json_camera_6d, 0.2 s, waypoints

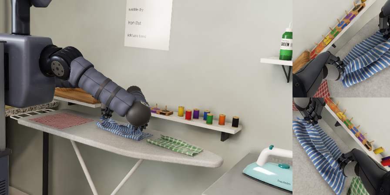R -51 154 1712, -6 98 20, 30 -17 94, 0, tips 16 56 118, 28 58 125, 4 58 125, -12 52 122, -28 55 109. L -212 103 1838, -6 98 20, -68 10 -73, 0, tips 19 -47 122, 23 -59 126, 4 -48 121, -13 -50 122, -28 -52 109. Base. Camera 1403, 7 -98 -19
{"right": {"position": [-0.051, 0.154, 1.712], "rotation": [-0.951, -0.120, 0.286, 0.304, -0.168, 0.938], "gripper": 0.000, "thumb": [0.016, 0.056, 0.118], "index": [0.028, 0.058, 0.125], "middle": [0.004, 0.058, 0.125], "ring": [-0.012, 0.052, 0.122], "little": [-0.028, 0.055, 0.109]}, "left": {"position": [-0.212, 0.103, 1.838], "rotation": [0.733, 0.179, -0.656, -0.677, 0.103, -0.729], "gripper": 0.000, "thumb": [0.019, -0.047, 0.122], "index": [0.023, -0.059, 0.126], "middle": [0.004, -0.048, 0.121], "ring": [-0.013, -0.050, 0.122], "little": [-0.028, -0.052, 0.109]}, "base": [0.000, 0.000, 0.000]}

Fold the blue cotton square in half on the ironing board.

{"right": {"position": [-0.051, 0.154, 1.712], "rotation": [-0.950, -0.120, 0.287, 0.304, -0.168, 0.938], "gripper": 0.000, "thumb": [0.020, 0.077, 0.103], "index": [0.019, 0.036, 0.115], "middle": [0.004, 0.047, 0.120], "ring": [-0.012, 0.052, 0.122], "little": [-0.028, 0.055, 0.109]}, "left": {"position": [-0.216, 0.100, 1.831], "rotation": [0.734, 0.179, -0.655, -0.676, 0.101, -0.730], "gripper": 0.000, "thumb": [0.021, -0.078, 0.102], "index": [0.019, -0.034, 0.115], "middle": [0.004, -0.045, 0.120], "ring": [-0.013, -0.050, 0.122], "little": [-0.028, -0.052, 0.109]}, "base": [0.000, 0.000, 0.000]}
